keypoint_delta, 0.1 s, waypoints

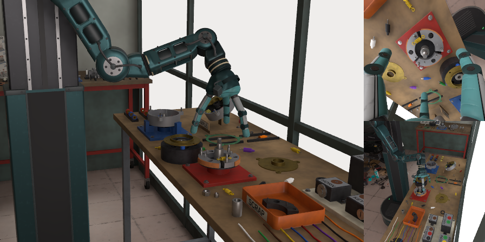R 119 345 1240, 1 100 0, -71 1 70, 148, tips 0 -84 153, 72 41 154, -72 41 153. Base. Camera 480, 0 26 97, 100 -2 0

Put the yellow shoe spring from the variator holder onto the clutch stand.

R500500501497502500497499500t500503500i500500499m501499500 B500500500
